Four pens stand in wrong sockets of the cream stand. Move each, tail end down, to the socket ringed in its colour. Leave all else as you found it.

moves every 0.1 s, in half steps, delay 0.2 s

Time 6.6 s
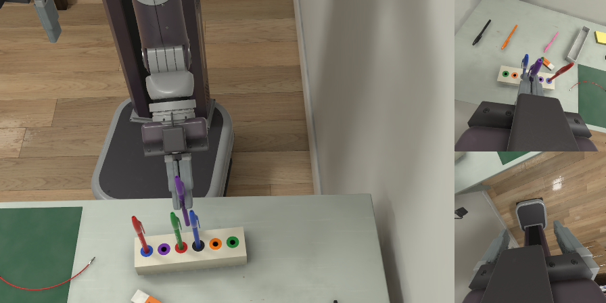C555 R413647410500600500401500517094e404527438 L473683350507564423400500492006e470578404

L497502465
L504502476
L502502490
L500500498
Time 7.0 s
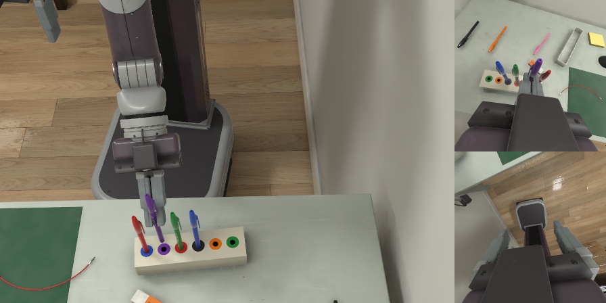C555 R413647410500600500401500517094e404527438 L465684343507564423400500492006e465579403

hold
L500498502
L500500502
hold
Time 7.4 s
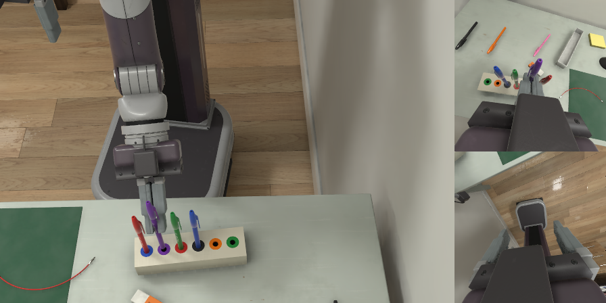C555 R413647410500600500401500517094e404527438 L466685341506564423400500492006e465580403

hold
hold
L500500502
L500504502
L502508502
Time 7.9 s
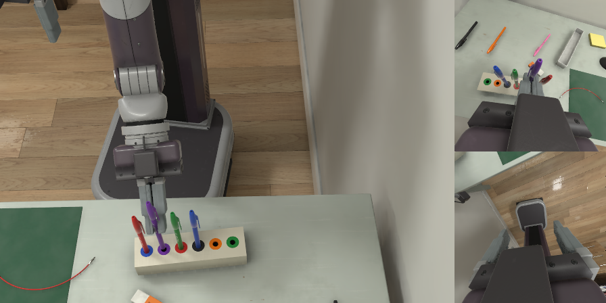C555 R413647410500600500401500517094e404527438 L466685341506564423400500492006e465580403

L502510502
L500510502
L499510504
L499510504
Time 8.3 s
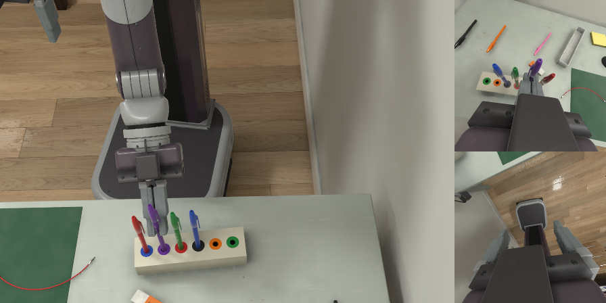C555 R413647410500600500401500517094e404527438 L466687341506564423400500492006e466582402

L500510502
L500508502
L500510502
L500510502
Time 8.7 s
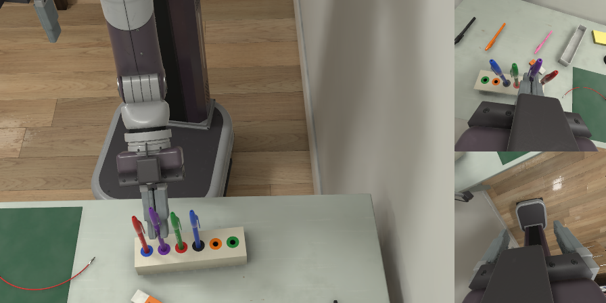C555 R413647410500600500401500517094e404527438 L466690341506564423400500492006e465585402

L498510502
L500508502
L499510504
L500510502
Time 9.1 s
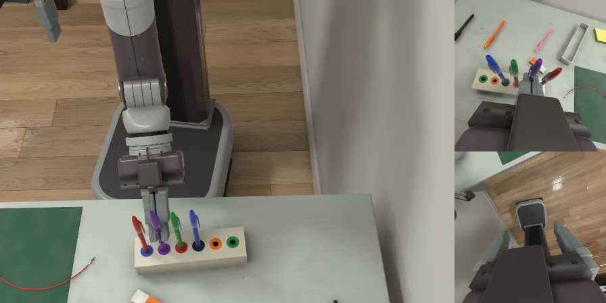C555 R413647410500600500401500517094e404527438 L466692341506564423400500492006e465587402

L500508502
L500504502
hold
hold
